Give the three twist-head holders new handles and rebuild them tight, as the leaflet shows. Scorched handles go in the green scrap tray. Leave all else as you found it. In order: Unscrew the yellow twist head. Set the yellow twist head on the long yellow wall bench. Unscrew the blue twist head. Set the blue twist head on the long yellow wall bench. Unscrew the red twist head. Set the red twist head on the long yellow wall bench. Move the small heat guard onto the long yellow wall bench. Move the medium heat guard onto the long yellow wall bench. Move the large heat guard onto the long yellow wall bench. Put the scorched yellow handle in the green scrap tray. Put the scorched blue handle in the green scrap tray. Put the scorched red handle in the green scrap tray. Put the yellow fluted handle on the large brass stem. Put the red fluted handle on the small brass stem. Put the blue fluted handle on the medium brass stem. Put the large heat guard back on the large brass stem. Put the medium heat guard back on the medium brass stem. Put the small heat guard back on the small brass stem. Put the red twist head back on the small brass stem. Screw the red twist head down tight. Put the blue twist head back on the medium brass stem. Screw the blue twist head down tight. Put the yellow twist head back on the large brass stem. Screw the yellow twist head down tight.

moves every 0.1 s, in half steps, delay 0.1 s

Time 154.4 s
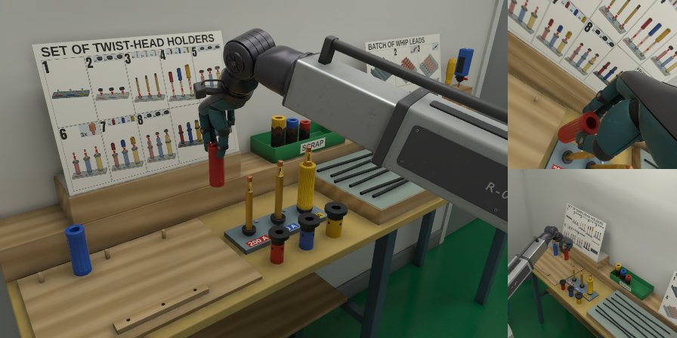C525 R485577448500600500447500585024t515523622i523562623m505562623r492529564l483531557e524533413

R563494540500492498500
R537510526500496498500
R518512512
hold
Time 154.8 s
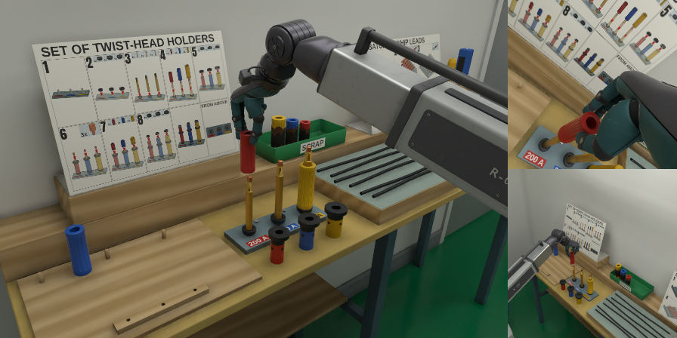C525 R496575455500600500442500581024t515523622i523562623m505562623r492529564l483531557e532533418

R500502502500500500500
hold
hold
R499508504498498500500t501521494i499491498
R497518506
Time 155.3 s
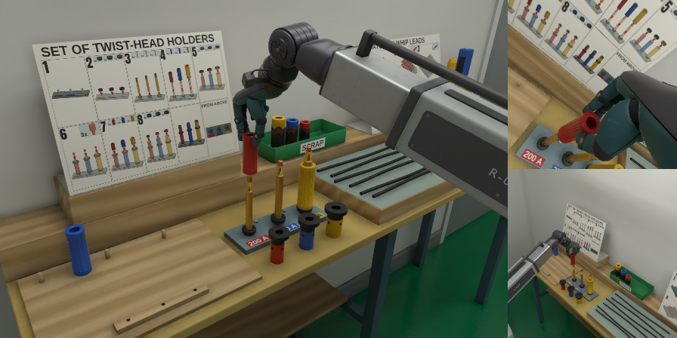C525 R497576455500600500442500581024t515523622i523562623m505562623r492529564l483531557e533534418

R497528506
R499534504
R500538502
R502542502
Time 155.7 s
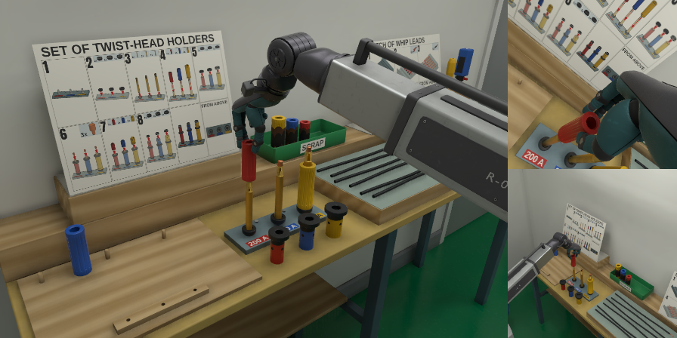C525 R496583456500600499441501581024t515523622i524562623m506562623r492529564l483531557e532540419

R500542502
R500544500
R500556500
R500572502
